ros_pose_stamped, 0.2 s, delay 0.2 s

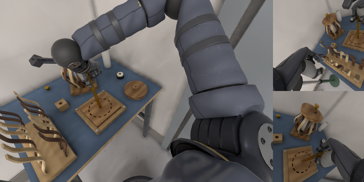R 531 -125 216, 0 0 -100, 85 -53 0, 8, tips 15 35 124, 24 57 125, 6 58 125, -10 41 64, -22 39 58. L 490 211 310, 0 0 -100, -95 32 0, 11, tips 15 -29 124, 15 -65 125, 6 -44 74, -10 -40 66, -22 -39 60. Base. Camera 113 -49 569, 53 -42 -73, -62 -79 0
right_pose: {position: {x: 0.5312, y: -0.1246, z: 0.2158}, orientation: {x: -0.876, y: -0.483, z: 0.000, w: 0.001}}
right_gripper: {position: 0.0082}
right_thumb: {thumb_x: 0.0153, thumb_y: 0.0345, thumb_z: 0.1239}
right_index: {index_x: 0.0236, index_y: 0.0574, index_z: 0.1253}
right_middle: {middle_x: 0.0064, middle_y: 0.0580, middle_z: 0.1249}
right_ring: {ring_x: -0.0096, ring_y: 0.0405, ring_z: 0.0641}
right_little: {little_x: -0.0215, little_y: 0.0393, little_z: 0.0581}
left_pose: {position: {x: 0.4897, y: 0.2112, z: 0.3104}, orientation: {x: -0.581, y: 0.814, z: -0.001, w: 0.001}}
left_gripper: {position: 0.0107}
left_thumb: {thumb_x: 0.0148, thumb_y: -0.0287, thumb_z: 0.1240}
left_index: {index_x: 0.0152, index_y: -0.0650, index_z: 0.1254}
left_middle: {middle_x: 0.0062, middle_y: -0.0438, middle_z: 0.0743}
left_ring: {ring_x: -0.0097, ring_y: -0.0402, ring_z: 0.0658}
left_little: {little_x: -0.0216, little_y: -0.0390, little_z: 0.0598}
base: {forward: 0.0000, left: 0.0000, turn_left: 0.000}

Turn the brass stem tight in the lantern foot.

right_pose: {position: {x: 0.5315, y: -0.1251, z: 0.2148}, orientation: {x: -0.907, y: -0.421, z: 0.000, w: 0.000}}
right_gripper: {position: 0.0000}
right_thumb: {thumb_x: 0.0171, thumb_y: 0.0525, thumb_z: 0.1183}
right_index: {index_x: 0.0216, index_y: 0.0484, index_z: 0.1223}
right_middle: {middle_x: 0.0055, middle_y: 0.0501, middle_z: 0.1209}
right_ring: {ring_x: -0.0096, ring_y: 0.0401, ring_z: 0.0596}
right_little: {little_x: -0.0199, little_y: 0.0393, little_z: 0.0546}
left_pose: {position: {x: 0.4897, y: 0.2110, z: 0.3105}, orientation: {x: -0.581, y: 0.814, z: -0.001, w: 0.001}}
left_gripper: {position: 0.0108}
left_thumb: {thumb_x: 0.0148, thumb_y: -0.0286, thumb_z: 0.1240}
left_index: {index_x: 0.0149, index_y: -0.0658, index_z: 0.1249}
left_middle: {middle_x: 0.0061, middle_y: -0.0436, middle_z: 0.0741}
left_little: {little_x: -0.0214, little_y: -0.0390, little_z: 0.0599}
